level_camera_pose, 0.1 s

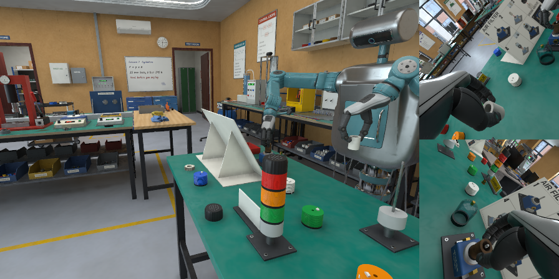R 280 293 1054, 0 100 0, -52 0 -85, 26, tips 15 26 124, 24 67 125, 6 66 125. L 449 174 681, 0 100 0, 100 0 -4, 21, tips 15 -29 124, 21 -63 125, 4 -67 125. Base. Camera 398, 0 25 97, 100 2 0
R570573514500600500448500415026t500500500i500500500m500500500 L612543420500600500600500496021t500500500i500500500m500500500 B500500500

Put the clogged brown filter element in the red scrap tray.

R570574513500600500447500415010t500498500i500499500m500499500 L612543420500600500600500496007t501490497i500504499m500505498
